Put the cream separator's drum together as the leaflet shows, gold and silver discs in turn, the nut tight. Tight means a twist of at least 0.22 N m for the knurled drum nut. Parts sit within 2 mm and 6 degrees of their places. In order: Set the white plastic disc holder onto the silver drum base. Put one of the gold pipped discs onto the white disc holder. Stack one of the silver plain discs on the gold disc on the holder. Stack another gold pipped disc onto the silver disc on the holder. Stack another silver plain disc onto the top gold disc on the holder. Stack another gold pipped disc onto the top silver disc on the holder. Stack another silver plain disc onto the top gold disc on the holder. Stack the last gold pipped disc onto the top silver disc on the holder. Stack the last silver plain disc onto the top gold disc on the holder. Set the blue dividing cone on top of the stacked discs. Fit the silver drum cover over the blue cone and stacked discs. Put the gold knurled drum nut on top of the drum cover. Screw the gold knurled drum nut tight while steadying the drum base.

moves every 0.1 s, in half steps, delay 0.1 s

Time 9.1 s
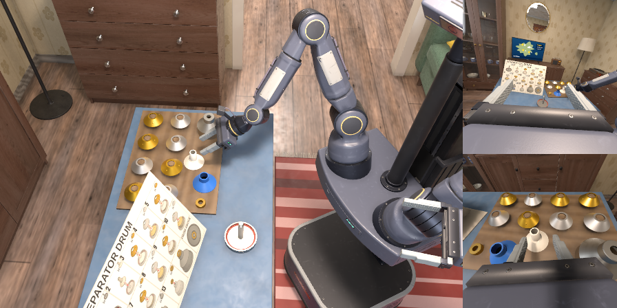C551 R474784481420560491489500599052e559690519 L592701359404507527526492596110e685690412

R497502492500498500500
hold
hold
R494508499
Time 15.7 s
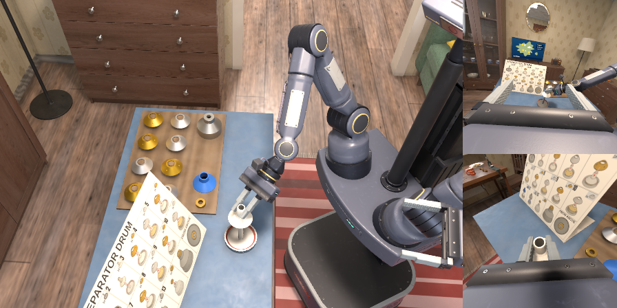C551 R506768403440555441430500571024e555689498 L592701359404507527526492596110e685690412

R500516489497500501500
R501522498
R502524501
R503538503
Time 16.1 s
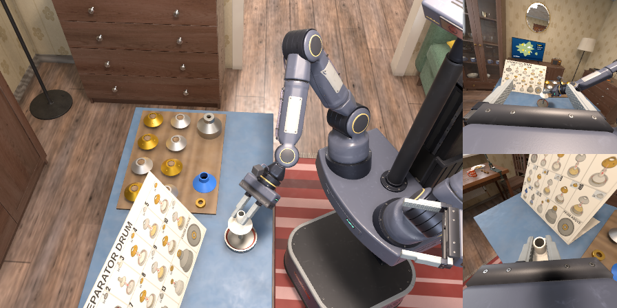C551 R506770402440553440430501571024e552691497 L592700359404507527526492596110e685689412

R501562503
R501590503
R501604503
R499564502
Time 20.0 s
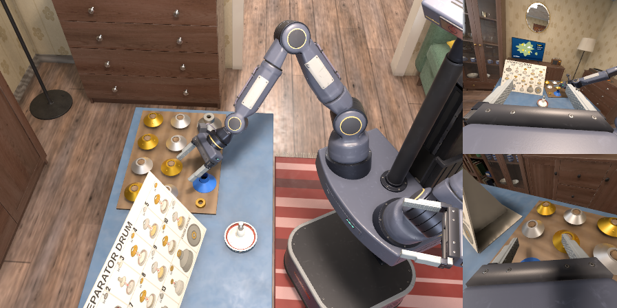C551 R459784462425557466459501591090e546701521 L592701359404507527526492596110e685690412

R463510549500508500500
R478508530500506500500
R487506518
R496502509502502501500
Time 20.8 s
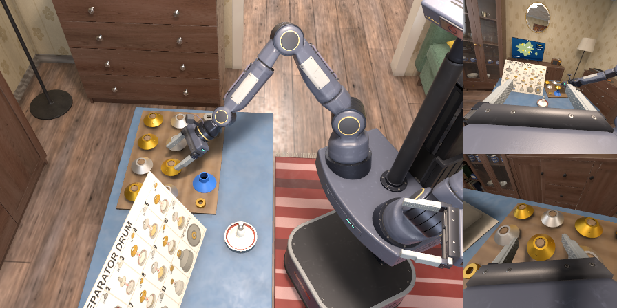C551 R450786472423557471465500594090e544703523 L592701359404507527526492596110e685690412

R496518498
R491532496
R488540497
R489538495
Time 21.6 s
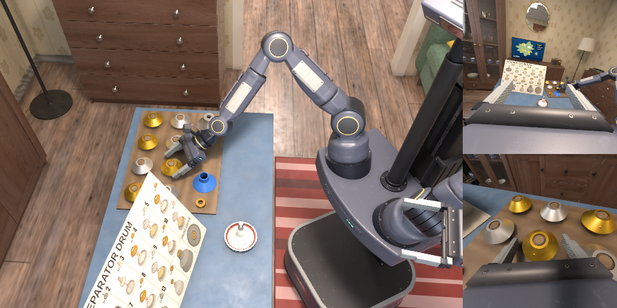C551 R447797471423557471465500594090e537712524 L592701359404507527526492596110e685690412

R502504501
hold
R502502501500500500474
hold
hold
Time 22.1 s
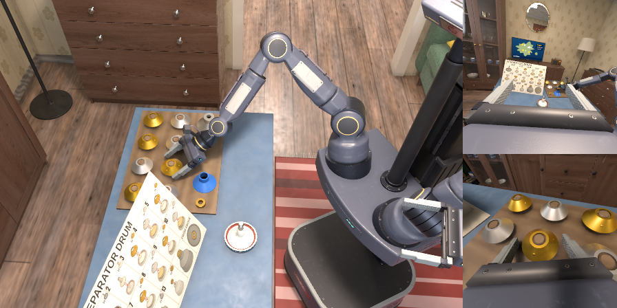C551 R447797471423557471465500594076e537712525 L592701359404507527526492596110e685690412

R502502501
hold
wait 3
R502488501
R503472499
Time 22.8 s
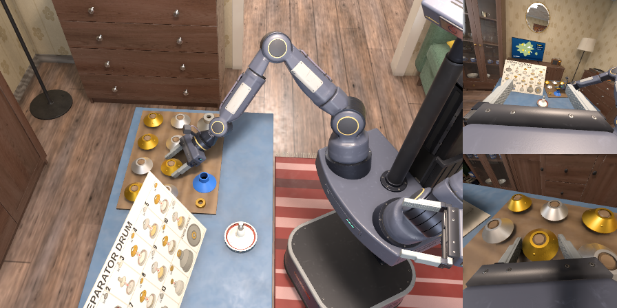C551 R447797471423557471465500594074e537712524 L592701359404507527526492596110e685690412

R507444494
R515420487500498500500
R533414471500494500500
R550422452500490500500
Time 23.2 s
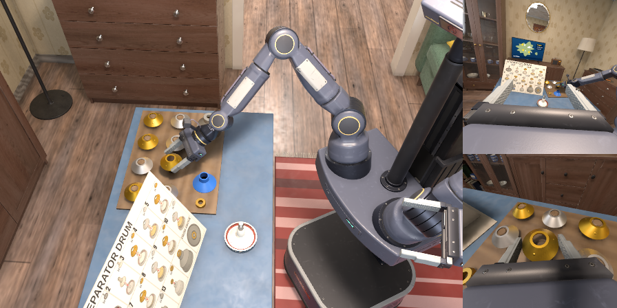C551 R450782468424557469463500593074e546700519 L592701359404507527526492596110e685690412

R566448436500488500500
R576474424500486500500
R581492418500484500500e533470475
R581500418500484500500
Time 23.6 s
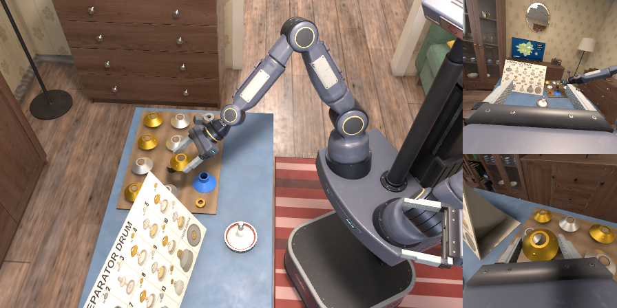C551 R465774453427557462454500589074e554692514 L592701359404507527526492596110e685690412

R584502417500484500500
R583504419500484500500
R584502417500484500500
R584502417500484500500
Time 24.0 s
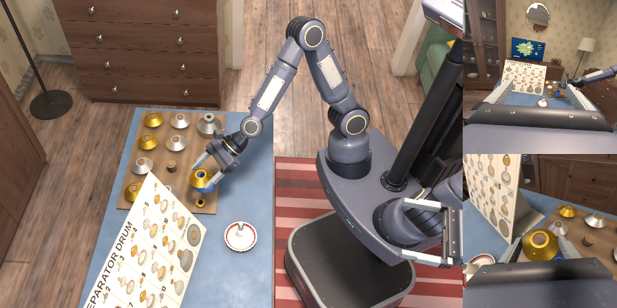C551 R480774438431557455446500584074e556689509 L592701359404507527526492596110e685690412

R583502419500484500500
R582504421500484500500
R579502422498484499500
R578504423498484499500
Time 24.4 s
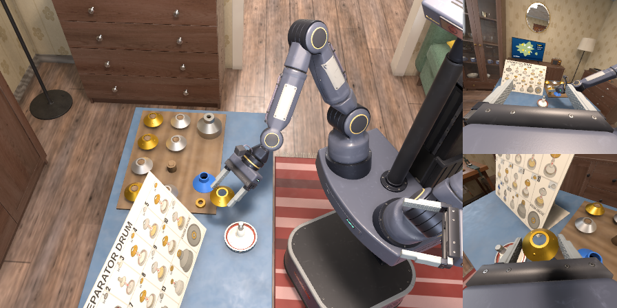C551 R500774419437557447435500576074e557688503 L592701359404507527526492596110e685690412

R562502440500488500500
R547502455500492500500
R530502472500494500500
R518504484
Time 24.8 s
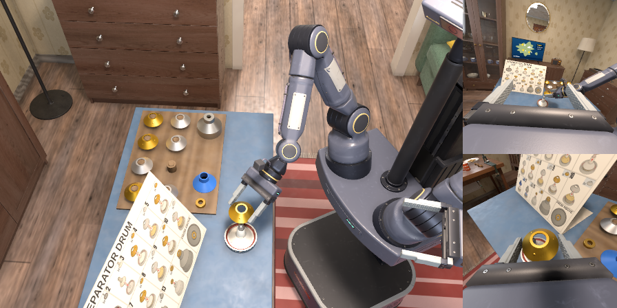C551 R509774409441557443431500572074e556688497 L592701359404507527526492596110e685690412

R510502493500498500500
hold
hold
hold
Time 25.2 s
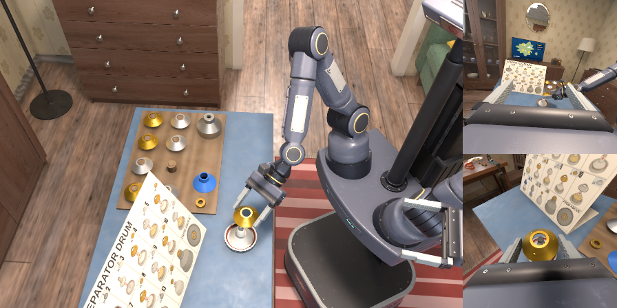C551 R511774407441557442430500571074e556688497 L592701359404507527526492596110e685690412

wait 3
R495512498
R491526491
R484546486
R483560484e455532469
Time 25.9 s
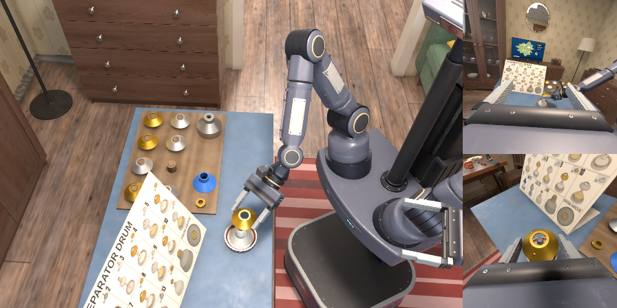C551 R508781405442557442430500571074e551691494 L592701359404507527526492596110e685690412

R487566490e454536471
R497564497
R502556501
R502548501
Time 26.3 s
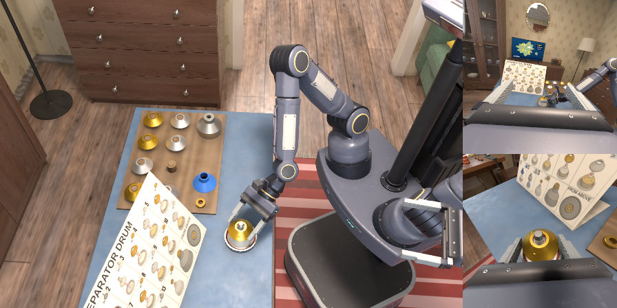C551 R507792404441557442430500571074e541700488 L592701359404507527526492596110e685690412

R501534503
R501522503500500500514
R501510503
R502506501
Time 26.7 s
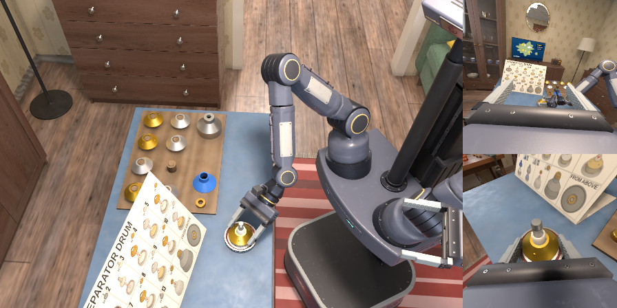C551 R507797404441557442430500571074e537704487 L592701359404507527526492596110e685690412

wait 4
R501502503
hold
hold
hold
R507492508
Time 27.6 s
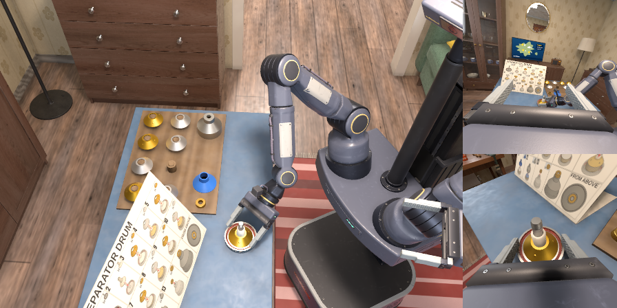C551 R507797404441557442430500571088e537704487 L592701359404507527526492596110e685690412

R513482515
R519464531
R516452547500504500503
R490454566500510500500
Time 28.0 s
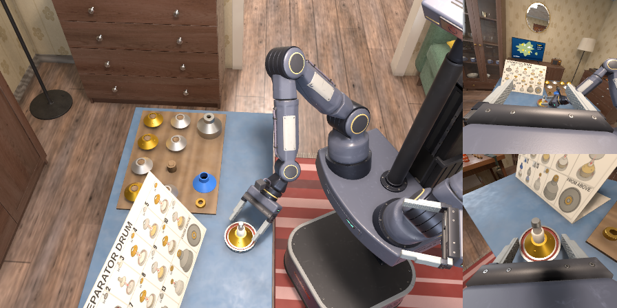C551 R510788411440557443431500573088e544697493 L592701359404507527526492596110e685690412

R459470576500514500500
R432488579500518500500
R421498572501520498500
R413502566501520498500
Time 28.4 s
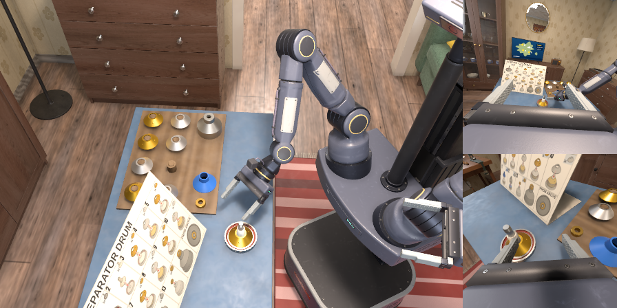C551 R498785425435557450440500580091e549694503 L592701359404507527526492596110e685690412

R408502562500520500500
R407504555500518500500
R403504549500520500500
R400502541500520500500e490506484
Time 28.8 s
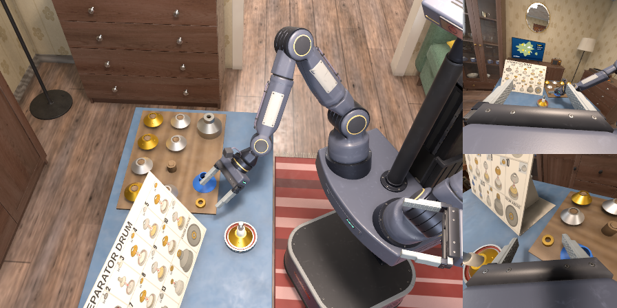C551 R476786437428558461453501588091e546696506 L592701359404507527526492596110e685690412

R401502534500518500500e486508472
R402502528502518501500e482510468
R410502525502518501500e481512465
R426502519500514500500e487510466
